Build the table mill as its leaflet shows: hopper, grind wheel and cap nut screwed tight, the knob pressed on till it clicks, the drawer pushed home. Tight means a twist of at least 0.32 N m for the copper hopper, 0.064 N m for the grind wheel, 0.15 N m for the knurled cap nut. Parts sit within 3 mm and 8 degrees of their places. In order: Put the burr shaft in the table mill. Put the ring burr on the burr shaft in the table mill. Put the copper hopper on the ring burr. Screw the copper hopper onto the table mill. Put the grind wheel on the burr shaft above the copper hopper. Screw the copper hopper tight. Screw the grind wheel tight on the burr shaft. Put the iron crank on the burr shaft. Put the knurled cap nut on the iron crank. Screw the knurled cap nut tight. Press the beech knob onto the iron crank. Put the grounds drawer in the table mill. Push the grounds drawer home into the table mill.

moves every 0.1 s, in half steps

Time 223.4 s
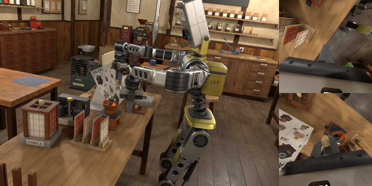C519 R484604583500600500548500412028e523563642 L505621514500600500600500509000e546556456

hold
hold
R492518497
R483534493
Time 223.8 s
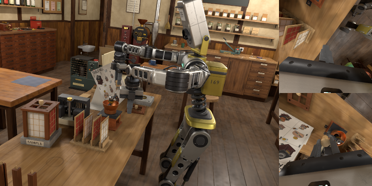C519 R483605583500600500548500412028e523563642 L505620514500600500600500509000e546556456

R488546495
R496546498
R500538502
R500528502
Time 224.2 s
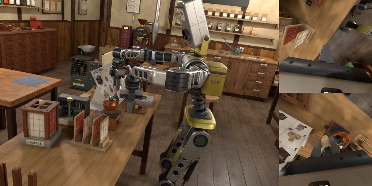C519 R482615582500600500548500412028e523568641 L505620514500600500600500509000e546556456

R500522500
R500522500
R500522500
R500522500
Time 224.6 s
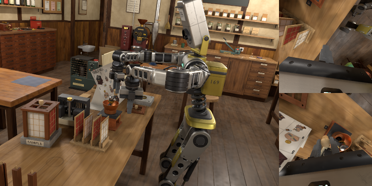C519 R482619582500600500548500412028e523570641 L505621514500600500600500509000e546556456

R500522500
R500526500
R500528500
hold
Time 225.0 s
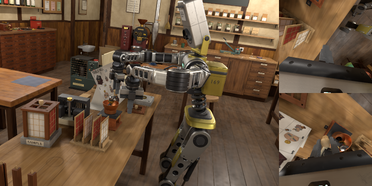C519 R482620582499600500548500412028e523571641 L506620514500600500600500509000e546556456

hold
R502512500
R502502500
R500494500
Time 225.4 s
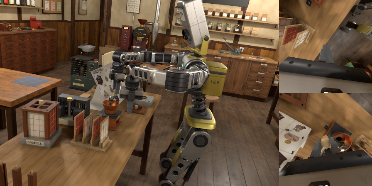C519 R482620582500600500548500412028e523571641 L505621514500600500600500509000e546556456

R500490500500498498500
hold
hold
hold
R502500500
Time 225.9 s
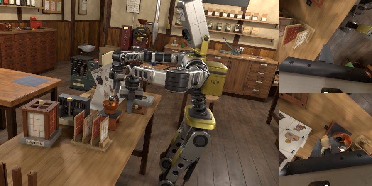C519 R482619582500600501549500413028e523570641 L505620514500600500600500509000e546556456

R502506500500500500522
hold
hold
R500502500
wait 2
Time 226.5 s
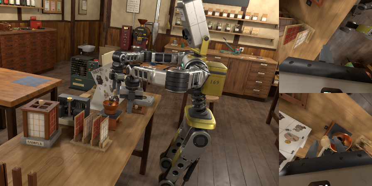C519 R482620582500600501549500413050e523571641 L505620514500600500600500509000e546556456

hold
R500484500
R500468500
R500452500
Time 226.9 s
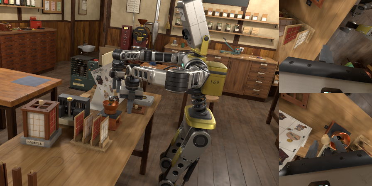C519 R482615582500600500549500413050e523569641 L505620514500600500600500509000e546556456

R500448500
R500454500
R500468500
R500482500
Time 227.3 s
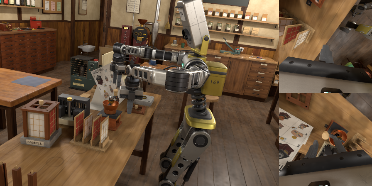C519 R482607582500600500549500413050e523564640 L505620514500600500600500509000e546556456

hold
hold
hold
B500500502
B498500509
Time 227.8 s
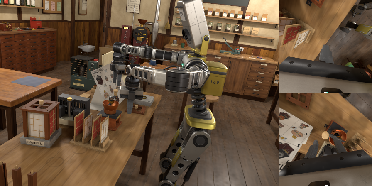C519 R482606582500600500549500413050e523564640 L505620514500600500600500510000e547556455

B496500519
R502500498 L502500498 B495500530
B494500539
B492500548
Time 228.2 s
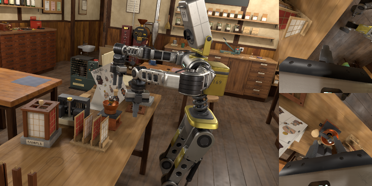C519 R484607570500600500557500418050e519564633 L514621504500600500598500519000e558556451

R500500498 B490499556
L502500498 B489499563
B488499569
B487499574
